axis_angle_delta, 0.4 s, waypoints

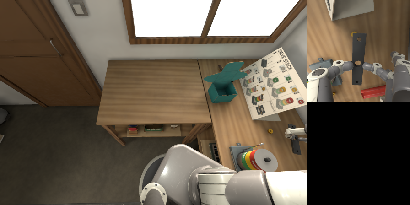R 538 -377 144, -1 0 -100, 24 -97 -1, 24, tips 0 -26 159, 30 98 175, 0 20 160, -30 95 176. Base. Camera -4 189 874, 41 24 -88, 51 -86 0

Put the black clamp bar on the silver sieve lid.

position: 0.0 0.0 0.0; gripper: 0.9; thumb: 0.0 1.0 -0.5; index: 0.0 0.0 0.0; middle: 0.0 -1.5 -0.8; ring: 0.0 0.0 0.0
base: -5.0 0.1 -1.1
